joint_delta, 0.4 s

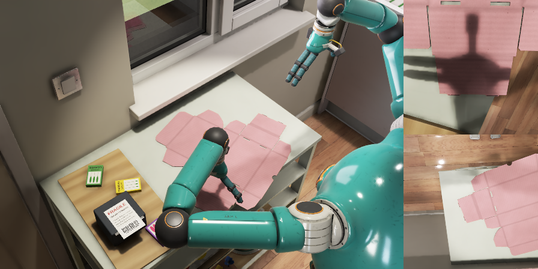R joints 130 68 -58 102 122 -115 -16, 407 -165 364, 0 0 -100, 0 100 0, 126, tips 0 -102 126, 12 102 129, -12 102 129. L joints 87 76 -58 123 90 -90 82, 425 223 78, 1 0 -100, -97 -24 -1, 126, tips 0 102 125, 12 -103 129, -12 -103 129. Torso joints 410. Base. Camera -142 800 1242, 49 -45 -75, -66 -75 2

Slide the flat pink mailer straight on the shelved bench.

R497500499501499502499500t500500500i500500500m500500500 L497500493497500499519500t500500500i500501500m500501500 T501 B500500500
